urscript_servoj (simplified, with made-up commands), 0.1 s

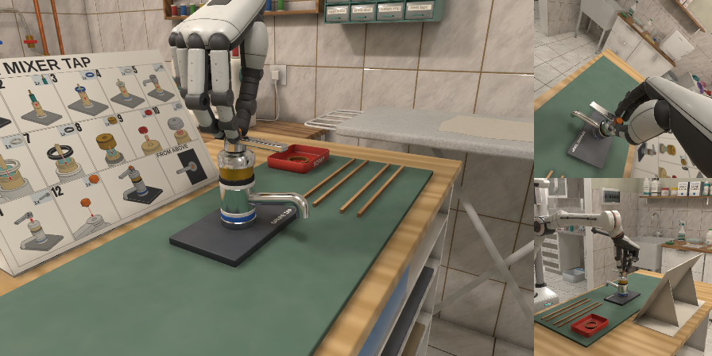R joints -21 34 55 4 104 -116, 603 358 175, 0 0 -100, -24 97 0, 16, tips 20 47 177, 34 85 178, 9 84 177, -14 57 93, -31 56 85. Torso joints 367. Camera 181 697 296, 68 -65 -35, -69 -72 -2
servoj([-0.3718, 0.5862, 0.9686, 0.0731, 1.8160, -2.0280])
rq_move(225)
set_thumb([0.020, 0.047, 0.177])
set_index([0.034, 0.085, 0.178])
set_middle([0.009, 0.084, 0.177])
set_ring([-0.014, 0.057, 0.093])
set_little([-0.031, 0.056, 0.085])
set_torso([0.367])

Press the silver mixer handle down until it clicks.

servoj([-0.3714, 0.5899, 0.9679, 0.0689, 1.8226, -2.0291])
rq_move(214)
set_thumb([0.023, 0.042, 0.176])
set_index([0.033, 0.091, 0.177])
set_middle([0.009, 0.091, 0.178])
set_ring([-0.014, 0.057, 0.094])
set_little([-0.030, 0.056, 0.085])
